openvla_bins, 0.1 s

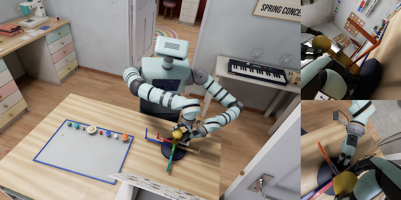R 141 168 928, -63 53 57, 77 53 35, 44, tips 15 10 104, 21 66 105, 5 67 105. L 177 247 1031, -55 76 35, 71 20 68, 0, tips 12 -38 98, 21 -40 105, 4 -40 103. Base. Camera 888, 7 -74 -67

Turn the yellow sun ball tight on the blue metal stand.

128 128 128 125 158 155 92 128 128 128 128 128 128 128 128 128 128 128 128 128 128 128 0 128 128 128 128 128 128 128 128 128 128 128 128
